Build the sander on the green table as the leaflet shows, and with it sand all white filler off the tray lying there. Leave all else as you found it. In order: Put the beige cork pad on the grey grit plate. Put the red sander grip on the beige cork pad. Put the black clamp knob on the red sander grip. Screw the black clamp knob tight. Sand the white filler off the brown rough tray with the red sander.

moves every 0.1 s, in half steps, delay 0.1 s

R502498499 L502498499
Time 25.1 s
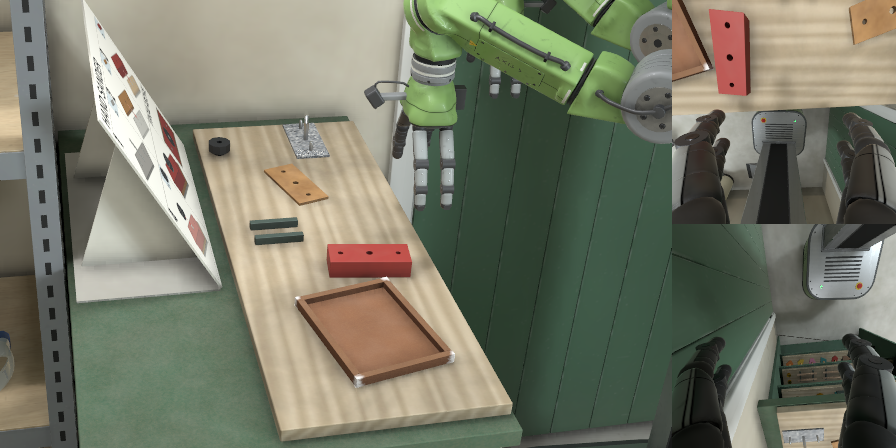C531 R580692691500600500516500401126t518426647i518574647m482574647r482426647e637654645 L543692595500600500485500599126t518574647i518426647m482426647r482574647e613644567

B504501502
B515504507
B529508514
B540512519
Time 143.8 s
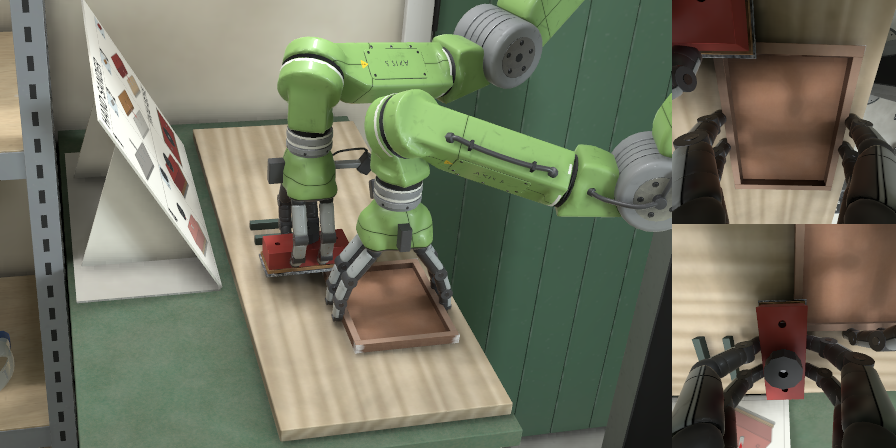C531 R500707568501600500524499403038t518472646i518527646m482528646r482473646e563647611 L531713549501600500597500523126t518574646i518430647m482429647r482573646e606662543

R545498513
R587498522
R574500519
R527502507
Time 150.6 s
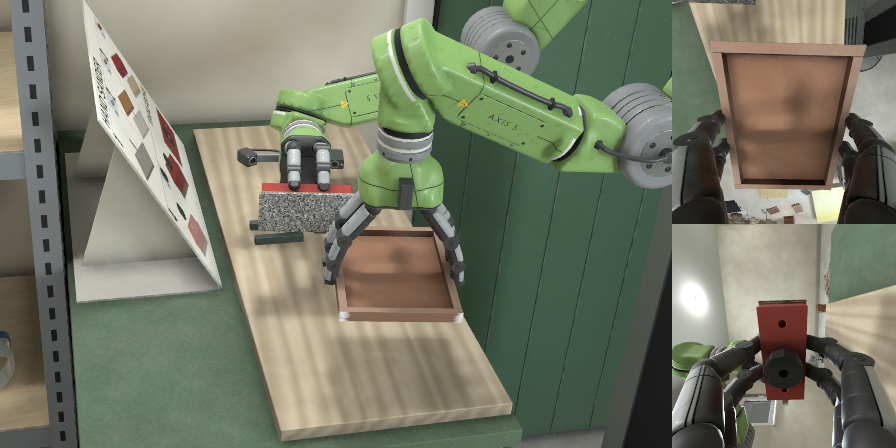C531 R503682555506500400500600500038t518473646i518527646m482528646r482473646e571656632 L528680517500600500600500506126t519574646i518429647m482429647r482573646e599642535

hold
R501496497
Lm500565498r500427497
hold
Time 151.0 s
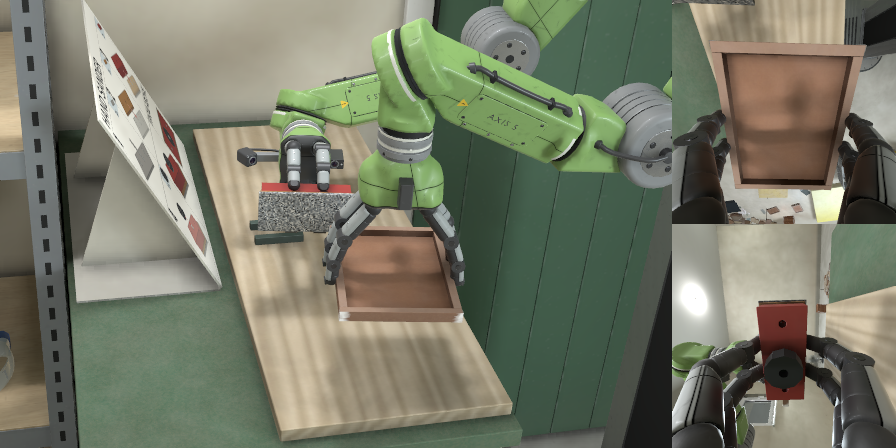C531 R503682555506500400500600500038t518473646i518527646m482528646r482473646e571656632 L528680517500600500600500506126t519574646i518429647m482429647r482573646e599642535

hold
R503496468
R504496437
R505496434
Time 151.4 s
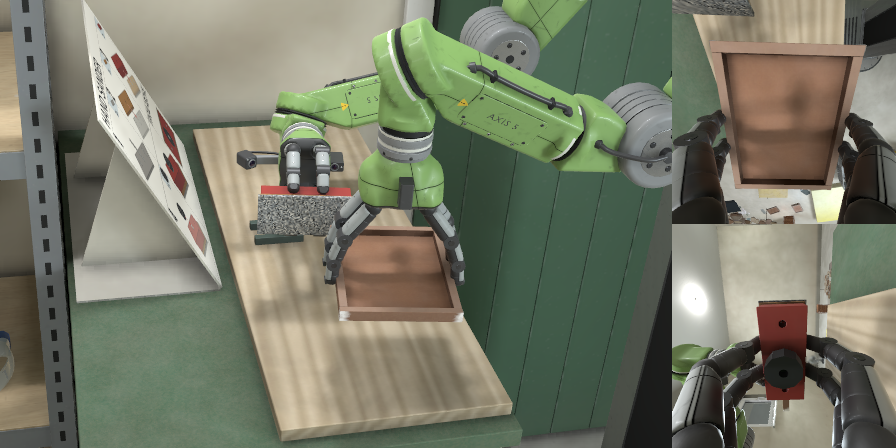C531 R503682551506500400500600500038t518473646i518527646m482528646r482473646e571656631 L528680518500600500600500506126t519574646i518429647m482429647r482573646e599642535

R514498459
R550496484
R595496497
R622498502
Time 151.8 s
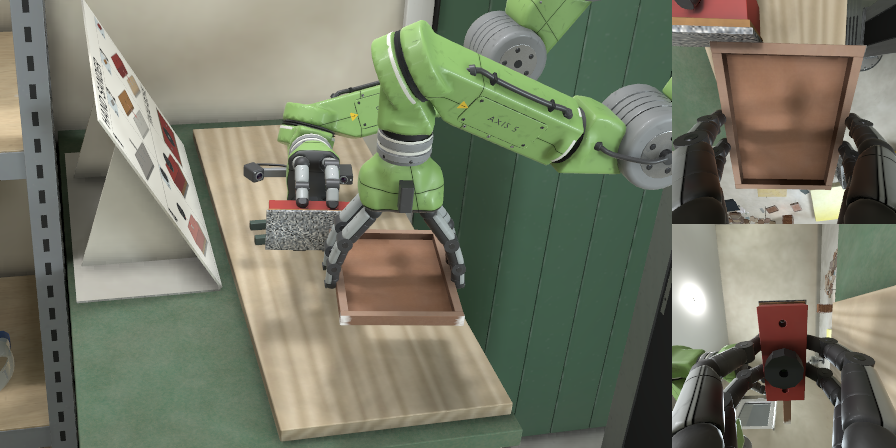C531 R508682544506500400500600500038t518473646i518528646m482528646r482473645e573657628 L528680516500600499600500507126t518574646i518429647m482429647r482574646e599642535

R626496503
R623496502498498501500
R619498501
R616498500
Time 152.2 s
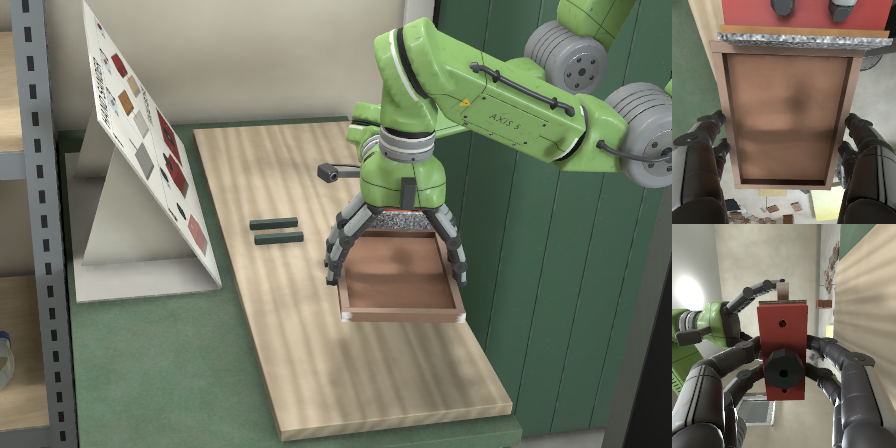C531 R533682546505501400500600501038t518473646i518528646m482528646r482473645e597662635 L528680517500600499600500506126t518574646i518429647m482429647r482573646e599642535

R610496501
R572496500
R525496497
R462496493
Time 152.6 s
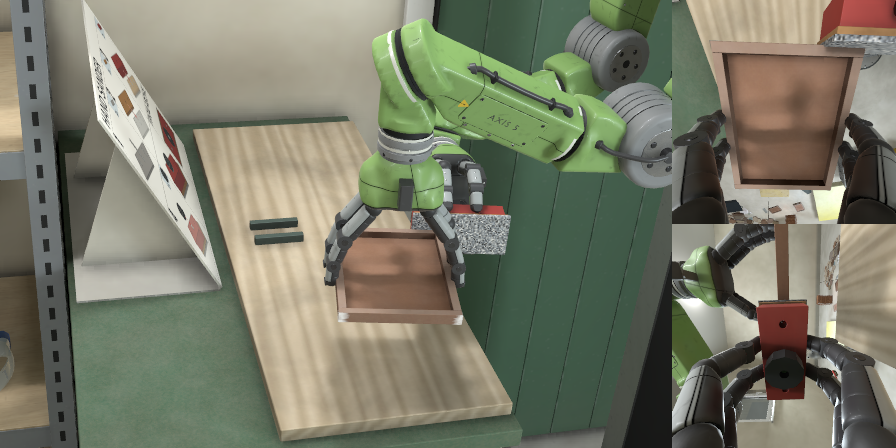C531 R551682546505501400500600501038t518473645i518528646m482528646r482473645e614661643 L528680517500600499600500505126t518574646i518429647m482429647r482573646e599642535

R413498491
R384496486m500451473r500546475
R382496485
R384494486
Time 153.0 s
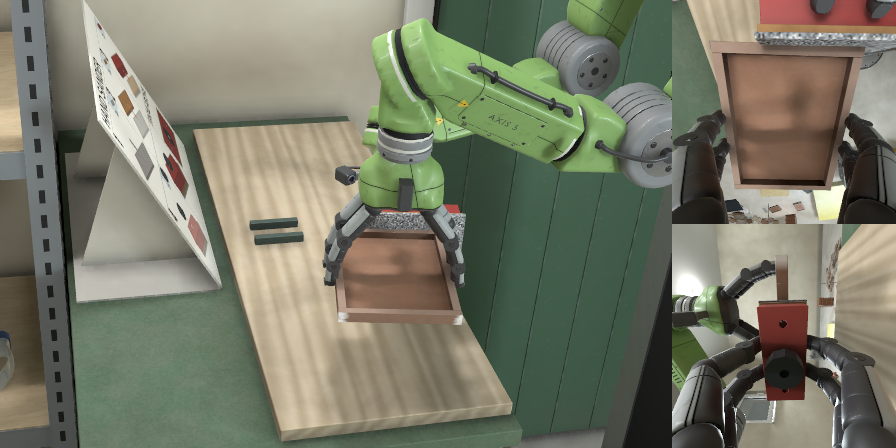C531 R533682546506500400500600500038t518473645i518528646m482528646r482473645e602662637 L528680516500600499600500505126t518574646i518429647m482429647r482573646e599642535

R389494488
R390494490
R395494490
R431494492
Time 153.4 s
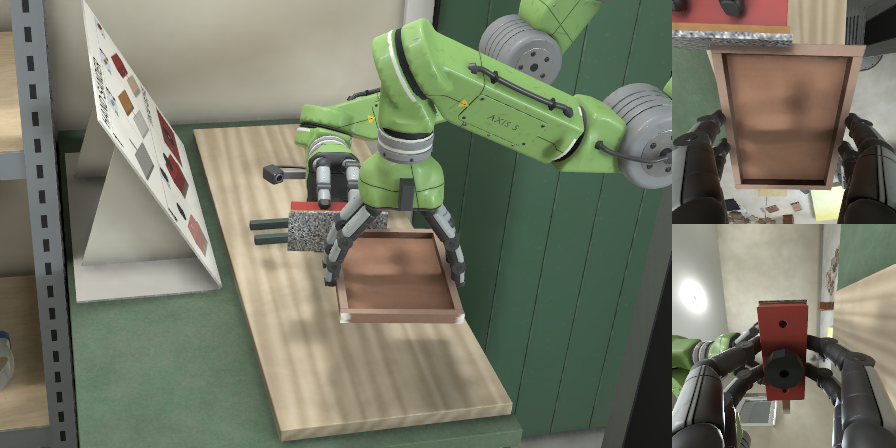C531 R510682544506499400500600499038t518473645i518528646m482528646r482473645e579658630 L528680517500600499600500507126t518574646i518429647m482429647r482573646e599642535

R481496493
R548498498
R595496501
R623498502
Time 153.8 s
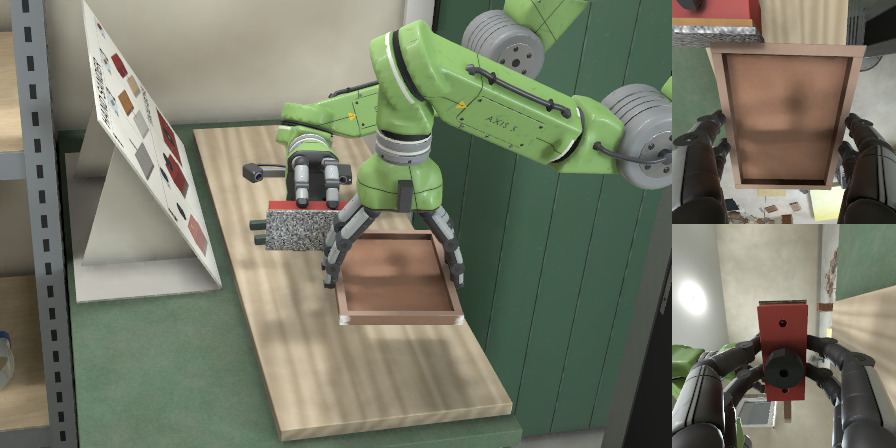C531 R509682544506500400500600500038t518473645i518528646m482528646r482473645e572656628 L528680516500600499600500508126t518574646i518429647m482429647r482574646e599642535

R625496501
R625498501
R621500501
R620500499
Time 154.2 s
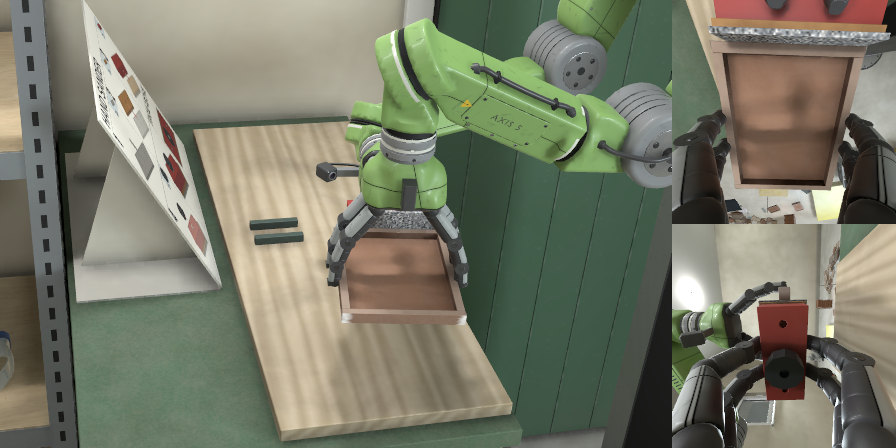C531 R533681546505501400500600501038t518473645i518528646m482528646r482473645e596661635 L529680516500600499600500505126t518574646i518430647m482429647r482574646e599642535

R614498499
R577496501 Li499565498r499426497
R530498498
R464498492
